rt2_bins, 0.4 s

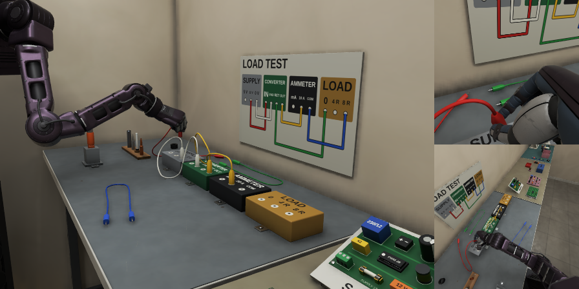R 321 -497 130, 63 5 -77, 13 -99 5, 2, tips 13 29 104, 14 49 105, 6 38 53, -9 36 47, -18 35 43. Base. Camera -749 -1009 337, 92 33 -21, 34 -94 0

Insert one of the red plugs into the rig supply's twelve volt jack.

0 112 131 110 142 85 105 255 128 128 128 128 128 128 128 128 128 128 128 128 128 128 128 128 128 128
